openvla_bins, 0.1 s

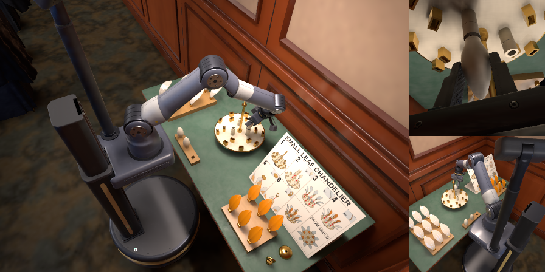R 228 -70 1300, -34 29 89, -70 56 -45, 34. Base. Camera 1096, 1 -63 -78

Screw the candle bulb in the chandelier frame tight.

128 128 128 128 152 158 48 128 128 128
